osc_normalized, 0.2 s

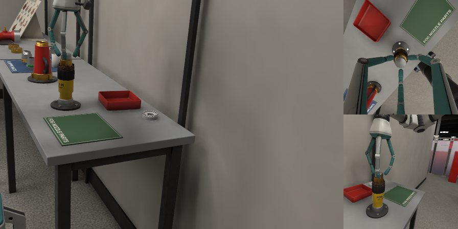R 371 8 946, 0 0 -100, -98 -18 0, 46, tips 0 -30 199, 25 14 199, -26 15 200. Base. Camera 131 -1207 1189, 46 83 -33, 89 -45 10

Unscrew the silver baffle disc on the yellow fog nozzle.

[-0.001, 0.001, 0.003, 0.006, 0.001, -0.662, 0.47, 0.000, 0.000, 0.000, 0.000, 0.000, 0.000, 0.000, 0.000, 0.000, 0.000, 0.000, 0.000]
